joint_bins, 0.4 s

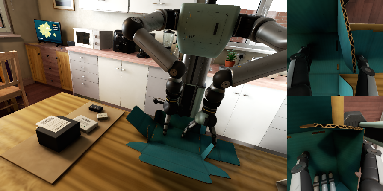R joints 81 16 -116 95 -64 -1 -12, 405 -59 850, -18 1 -98, -98 -1 18, 126, tips 0 -80 143, 23 72 147, 0 73 147, -23 74 147. L joints 78 26 -113 101 -61 -20 69, 453 106 842, 8 -2 -100, 7 100 -2, 125, tips 0 69 148, 23 -66 149, 0 -74 146, -23 -74 147. Torso joints 843. Base. Camera 1093 13 1313, -86 -29 -43, -36 93 9

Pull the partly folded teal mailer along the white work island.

125 132 128 146 127 117 143 242 128 131 129 128 129 127 128 128 128 128 128 128 129 131 128 147 122 121 141 245 128 133 126 128 123 127 128 128 128 128 128 128 128 128 128 128
